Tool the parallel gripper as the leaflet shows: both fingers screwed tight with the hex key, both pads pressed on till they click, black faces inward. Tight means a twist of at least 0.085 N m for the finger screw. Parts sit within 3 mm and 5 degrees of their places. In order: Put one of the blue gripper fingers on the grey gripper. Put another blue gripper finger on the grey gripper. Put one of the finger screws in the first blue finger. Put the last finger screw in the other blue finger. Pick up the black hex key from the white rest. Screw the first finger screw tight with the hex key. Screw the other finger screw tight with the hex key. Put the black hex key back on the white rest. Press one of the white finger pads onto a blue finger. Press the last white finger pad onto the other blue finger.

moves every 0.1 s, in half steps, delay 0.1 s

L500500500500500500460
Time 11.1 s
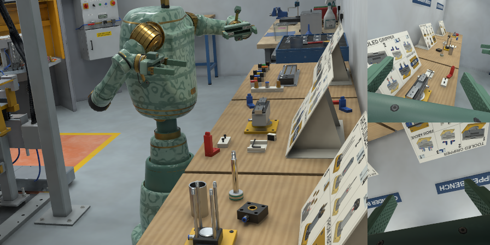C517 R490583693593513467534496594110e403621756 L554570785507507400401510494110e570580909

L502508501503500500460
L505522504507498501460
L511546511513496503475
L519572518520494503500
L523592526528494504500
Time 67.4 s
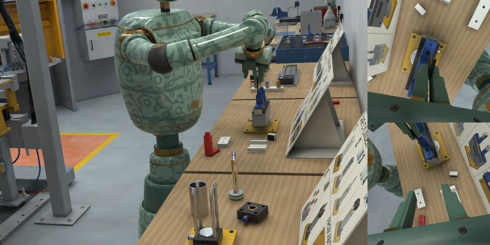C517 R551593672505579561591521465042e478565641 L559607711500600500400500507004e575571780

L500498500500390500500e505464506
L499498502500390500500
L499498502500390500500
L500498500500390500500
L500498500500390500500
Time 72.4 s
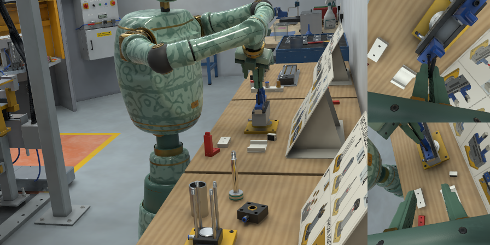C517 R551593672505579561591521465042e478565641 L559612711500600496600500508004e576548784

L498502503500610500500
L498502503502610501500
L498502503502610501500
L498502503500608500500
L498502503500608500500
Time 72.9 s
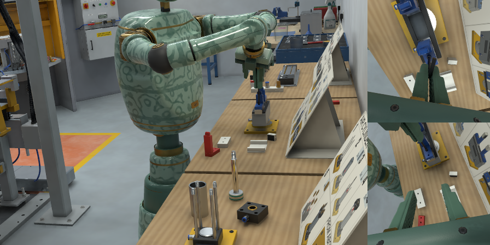C517 R551593672505579561591521465042e478565641 L559612711498600498558500419004e578559784

L498502503502610501500
L496502502502610501500
L495502504502610501500
L496502505502610501500
L496502505502610501500
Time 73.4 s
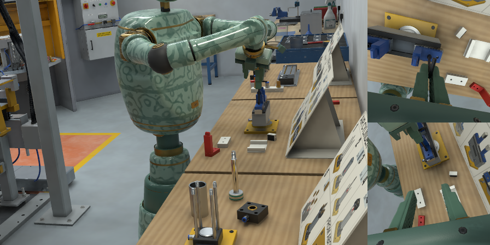C517 R551593672505579561591521465042e478565641 L559612711497600500462499407005e577568781

L496504505502612501500e489538489
L499502504500610500500
L500502503500610500500
L499502502500610500500e493510492
L499502502500604500500e500498497
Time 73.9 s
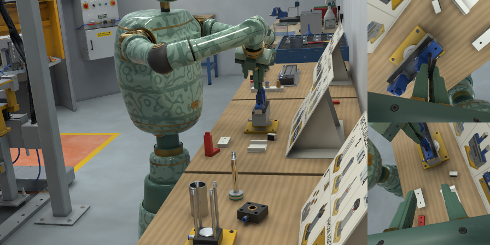C517 R551593672505579561591521465042e478565641 L559612711499600503401500484004e574577779

L499502502500564500500
L499502502502524501500
hold
hold
L497490500500494500500
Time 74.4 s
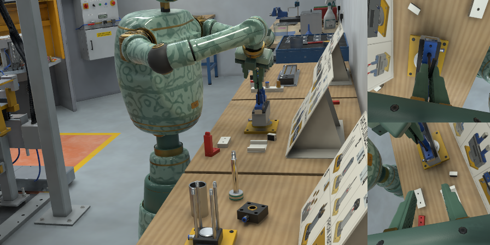C517 R551593672505579561591521465042e478565641 L559612711501600503406500534004e574577778

L497480500500486500500
L497472500494476498500
L497476500490466497500
L497484500491436498500
L500494500494406501500
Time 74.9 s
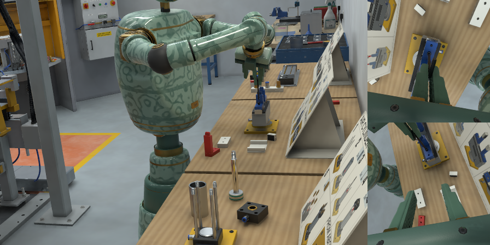C517 R551593672505579561591521465042e478565641 L559607711502600499402502517004e575573780

L500498500497392500500
L500498500498392503500
L500498500498390503500
L500498500498390503500
L499498502498390503500
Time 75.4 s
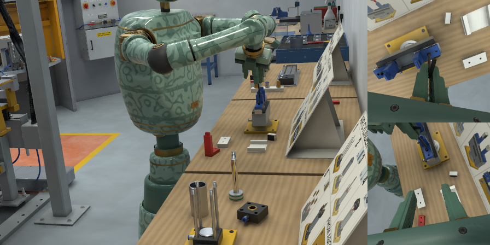C517 R551593672505579561591521465042e478565641 L559607711503600498422501438004e577562782

L499496502498392503500
L500496500499390502500e496464502
L500498500499390502500
L500498500498390503500
L499498502498392503500
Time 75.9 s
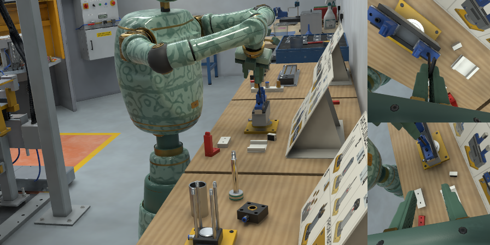C517 R551593672505579561591521465042e478565641 L559607711503600498523497403004e576551783

L499498502498392503500
L500498500498390503500
L500498500498390503500
L500498500498390503500
L499498502498390503500
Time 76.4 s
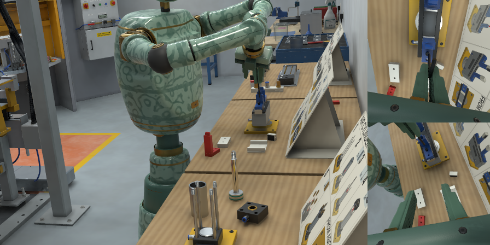C517 R551593672505579561591521465042e478565641 L559607711502600498595497469004e574541783

L500498500498390503500
L500498500498390503500
L500496500498398503500
L499498502499436502500e481472492
L499498502
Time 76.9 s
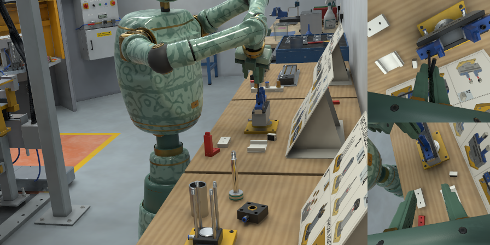C517 R551593672505579561591521465042e478565641 L559607711503600498582499557004e569531782

L499498502500496500500
L500498500
hold
L497500500500496500500
L500500500498462499500
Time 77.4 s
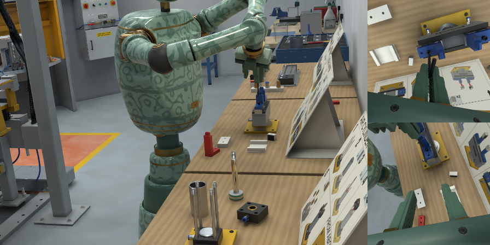C517 R551593672505579561591521465042e478565641 L559607711502600498570500572004e567529781

L500498500498426499500e489488494
L500498500500410500500e495498494
L500498500502410501500e498504493
L499500502500410500500e498504493
L499500502500414500500e498502496
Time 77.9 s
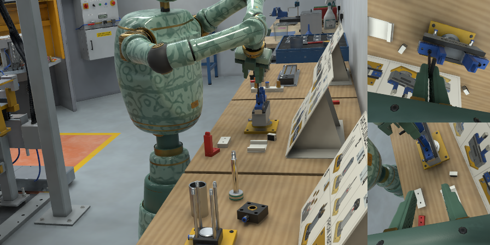C517 R551593672505579561591521465042e478565641 L559607711504600500524499597004e565528780

L499498502500446500500
hold
L499500502500496500500
hold
hold
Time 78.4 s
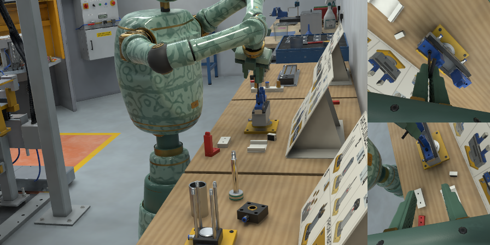C517 R551593672505579561591521465042e478565641 L559607711504600502474499597004e565527779

L499508502
L499516502500496500500
L499518502
L499516502
L499514502
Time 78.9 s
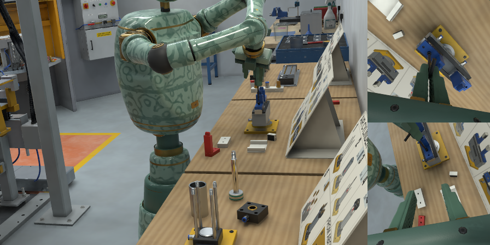C517 R551593672505579561591521465042e478565641 L559610711504600502472499596004e565529778

L499510502498508499500
L499506502498546499500
L499504502500588500500
L499504502502608501500
L499504502502610501500
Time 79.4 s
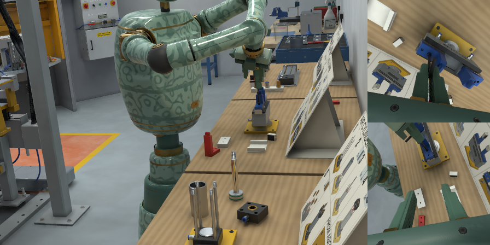C517 R551593672505579561591521465042e478565641 L559612711505600500505500600004e568533780

L498504503502610501500
L498504503502612501500
L499504504502614501500
L499504504500614500500
L499506504500612500500
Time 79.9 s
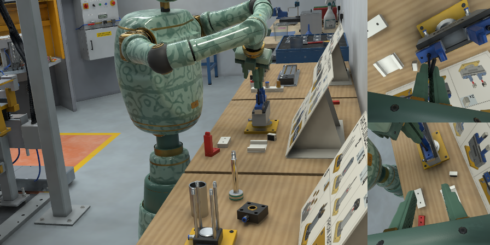C517 R551593672505579561591521465042e478565641 L559611711502600496588500547004e575545783

L499506504501610498500
L499506504501612498500
L500506503501614498500
L499506502500614500500
L499506502500612500500
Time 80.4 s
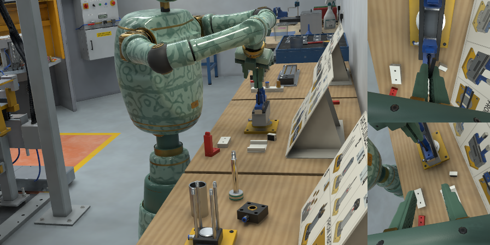C517 R551593672505579561591521465042e478565641 L559611711499600496591499458004e578556784

L498506503500612500500
L498506503502612501500
L498506503502614501500
L496506502502614501500
L496506505502612501500
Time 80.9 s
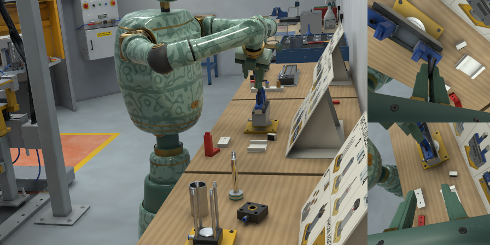C517 R551593672505579561591521465042e478565641 L559611711497600499510499401004e577565782

L496506505502608501500
L496506505502582501500e490534490
L499504504502550501500
L500494503
L500484503501496498500
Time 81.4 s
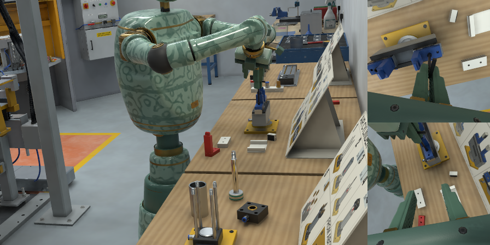C517 R551593672505579561591521465042e478565641 L559611711497600502427499431004e575573780

L499476502499480492500
L499476502498466486500
L500484500499436489500
L500494500496408495500
L500498500496394499500
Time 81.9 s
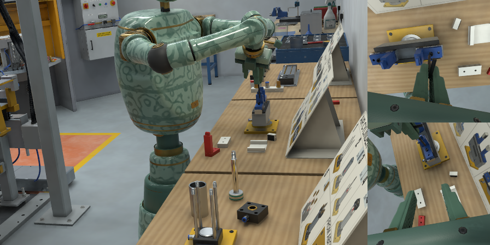C517 R551593672505579561591521465042e478565641 L559607711503600502441503419004e576565780

L500498500496390499500
L500498500496390499500e501466506
L499498502496390499500
L499498502496390499500
L500496500496390499500
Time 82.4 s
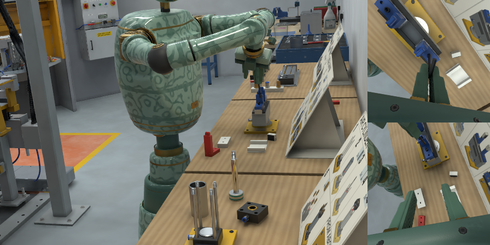C517 R551593672505579561591521465042e478565641 L559607711504600501536500407004e576555781

L498498499497390500500
L498498499497392500500
L500498500496392499500
L499498502496390499500
L499498502496390499500
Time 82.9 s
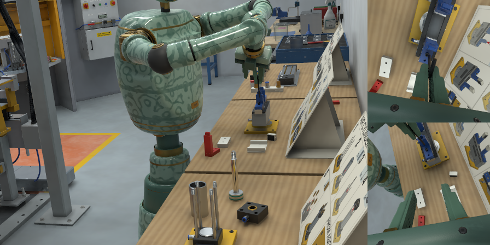C517 R551593672505579561591521465042e478565641 L559607711504600501598496482004e574543781

L500498500496390499500
L500498500496392499500
L500498500497392500500
L500496500497390500500
L500496500496390499500
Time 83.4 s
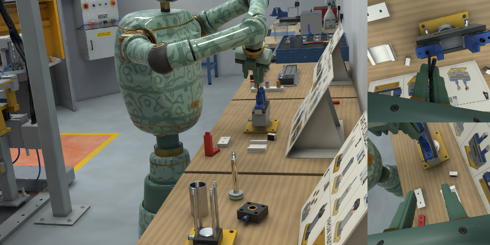C517 R551593672505579561591521465042e478565641 L559607711504600502558496581004e569533780

L499498502496390499500e487480497
L499498502496400499500e499496502
L500500500497436500500
L500500500
L499498502500496500500
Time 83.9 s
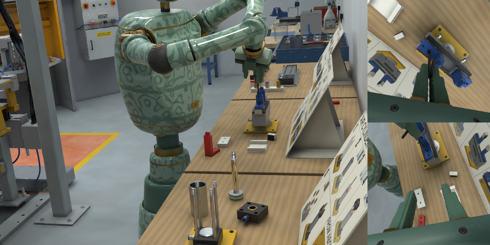C517 R551593672505579561591521465042e478565641 L559607711504600501474500597004e565528779

L499498502
hold
L499500502500504500500
L499500502500526500500
L499500502499548502500
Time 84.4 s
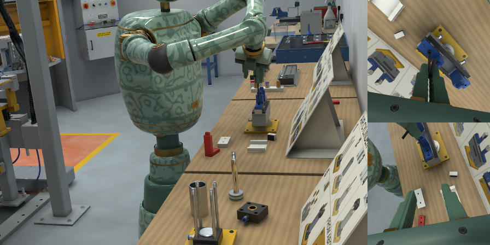C517 R551593672505579561591521465042e478565641 L559607711504600501473500596004e565528779

L499500502499558502500
L499498502500556500500
L497498500500536500500
hold
L500500500
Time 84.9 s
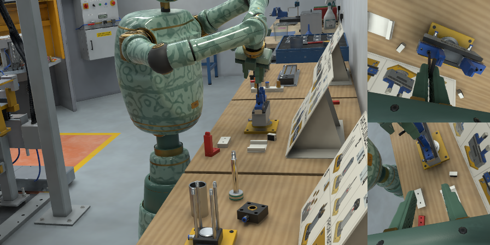C517 R551593672505579561591521465042e478565641 L559607711503600500516500599004e569532781

hold
hold
hold
L500508500
L500516500500498500500
L498518499
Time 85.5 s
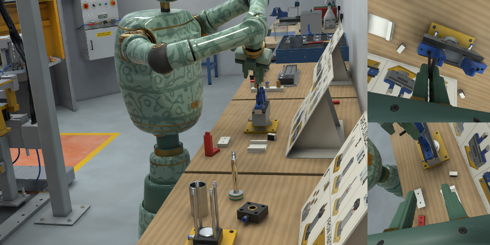C517 R551593672505579561591521465042e478565641 L559607711503600499517500599004e569533781

L498516499
L499514502
L499512502498508499500
L499508502498546499500
L497504500500586500500
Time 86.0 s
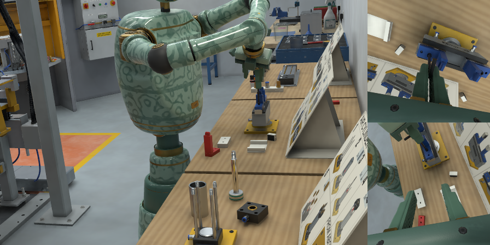C517 R551593672505579561591521465042e478565641 L559612711503600499518500598004e570535780

L499504502502608501500
L499502502502612501500
L498502503500612500500
L498502503500612500500
L498502503500612500500
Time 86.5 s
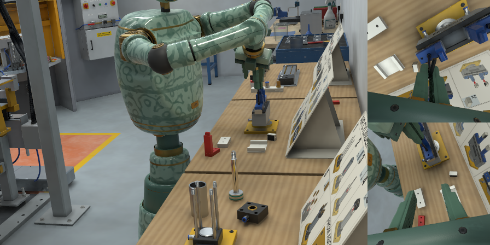C517 R551593672505579561591521465042e478565641 L559612711501600497589500545004e575546783

L499502504500612500500
L499502504500612500500
L499502502501612498500
L499502502501612498500
L499502502500612500500
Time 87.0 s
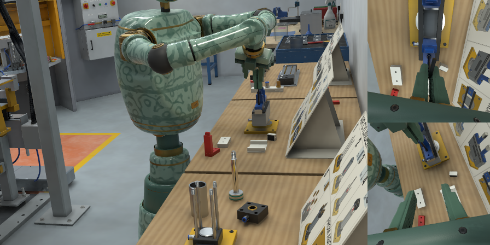C517 R551593672505579561591521465042e478565641 L559612711498600497584500446004e578557783

L498502503500612500500
L498502503500614500500
L498502503502612501500
L498502503502612501500e491540488
L498502503502612501500
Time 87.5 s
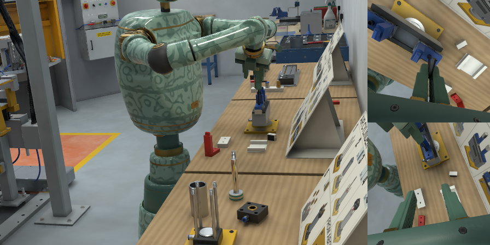C517 R551593672505579561591521465042e478565641 L559612711498600500507500400004e577566781

L498502503502614501500
L499502504502612501500
L499502504499606502500e487540490
L500502503500582500500
L499500502500552500500
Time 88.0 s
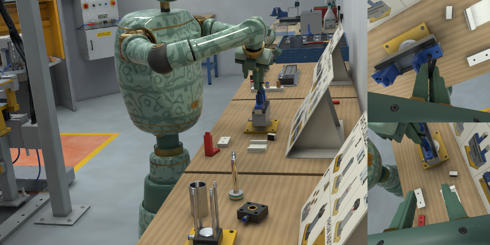C517 R551593672505579561591521465042e478565641 L559612711499600502413500450004e574576779

L499490502502520501500e503484500
L499480502500496500500e509466502
L500472500495480496500
L500476500493466492500
L500484500495436494500
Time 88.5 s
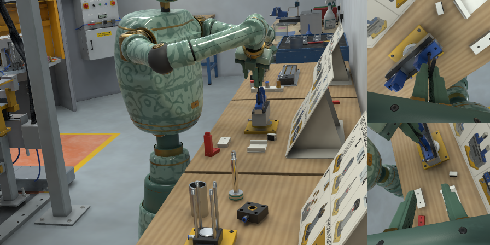C517 R551593672505579561591521465042e478565641 L559610711500600502406501466004e575573779

L500494500497406498500
L500498500497392500500
L500498500496392502500e505466509
L499498502496392502500e504476505
L499498502497390500500
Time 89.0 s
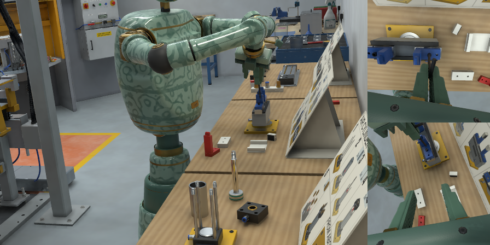C517 R551593672505579561591521465042e478565641 L559607711503600499463500407004e577563781

L500498500497390500500
L500498500497390500500
L499498502499392502500
L499496502498390503500
L500496500496390502500e494466501
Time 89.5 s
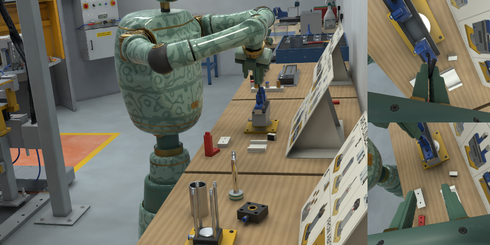C517 R551593672505579561591521465042e478565641 L559607711503600500560498420004e576553782

L500498500497390500500
L500498500497390500500
L499498502497390500500
L499498502496392502500
L498498499496390502500
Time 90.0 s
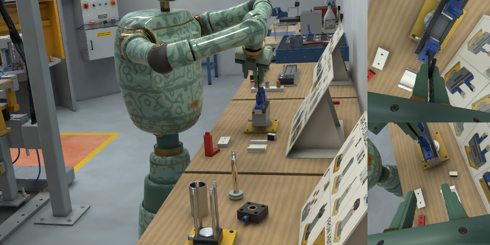C517 R551593672505579561591521465042e478565641 L559607711503600500599497510004e574543782

L500498500498390503500
L500496500498390503500
L500498500497390500500
L500498500497398500500
L499498502497438500500
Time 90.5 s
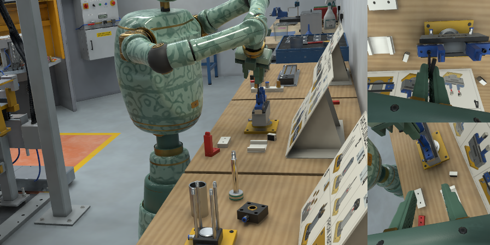C517 R551593672505579561591521465042e478565641 L559607711503600500551499586004e569532781

L499498502500478500500
L499498502500496500500
hold
hold
L499508502500502500500
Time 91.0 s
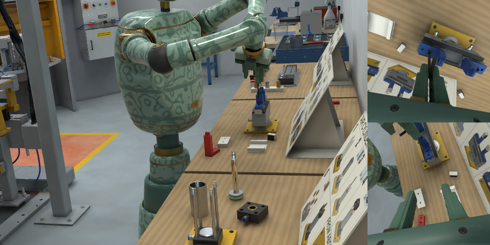C517 R551593672505579561591521465042e478565641 L559607711503600499515500599004e567529780

L499518502500504500500
L500520500
L500516500
L499514502
L499512502500508500500
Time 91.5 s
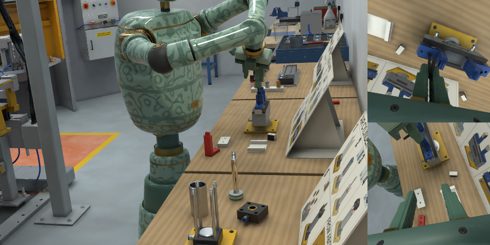C517 R551593672505579561591521465042e478565641 L559611711503600499517500599004e568531780

L499506502500546500500
L497502500500588500500
L497500500500608500500
L498500503502610501500
L498502503500610500500e519542508
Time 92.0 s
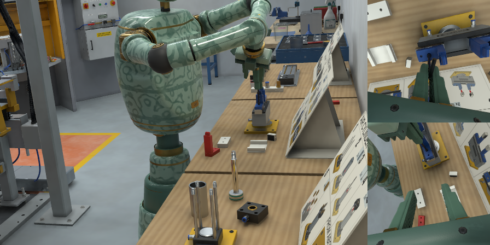C517 R551593672505579561591521465042e478565641 L559612711502600498573500569004e572538781

L498502503500612500500
L498502503500610500500
L499502502500610500500
L499502502500612500500
L499502502501610498500
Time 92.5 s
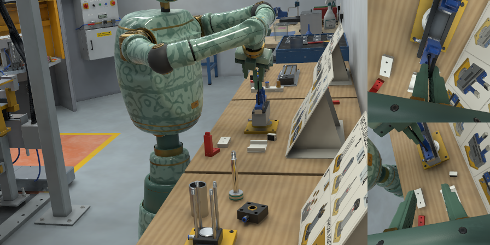C517 R551593672505579561591521465042e478565641 L559612711499600497598500483004e576550783

L499502502501612498500
L498502503500612500500
L498502503500612500500
L498502503500610500500
L498502503502612501500
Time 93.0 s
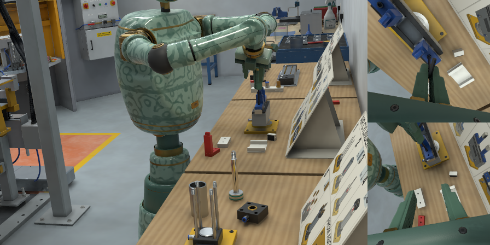C517 R551593672505579561591521465042e478565641 L559612711498600499536500407004e577560783

L498502503502612501500
L498502503502612501500
L498502503500612500500
L498502503502612501500
L498502503502606501500
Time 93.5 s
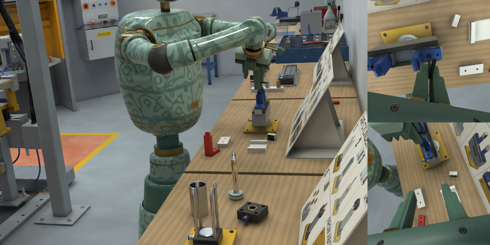C517 R551593672505579561591521465042e478565641 L559612711499600501430500429004e576569781

L498502503500580500500
L499500502500552500500
L499490502502520501500
L499478502500496500500
L499472502496480495500e503482502
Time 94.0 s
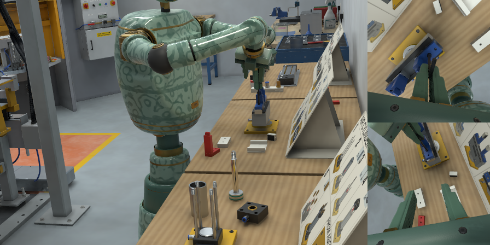C517 R551593672505579561591521465042e478565641 L559611711499600503404500471004e575574779

L499478502495466494500
L498486499495436496500
L500494500497406498500
L500498500498392499500
L500498500497390500500
